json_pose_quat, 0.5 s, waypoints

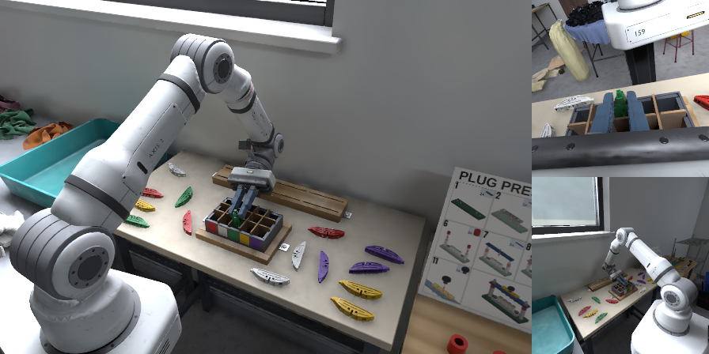R 423 -131 86, -94 6 -35, 12 98 -17, 17. Base. Camera -243 -420 688, 78 25 -57, 31 -95 0
{"arm": {"position": [0.423, -0.131, 0.086], "rotation": [0.569, -0.097, -0.816, 0.034], "gripper": 0.017}, "base": [0.000, 0.000, 0.000]}

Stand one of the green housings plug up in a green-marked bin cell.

{"arm": {"position": [0.424, -0.131, 0.086], "rotation": [0.569, -0.097, -0.816, 0.033], "gripper": 0.032}}
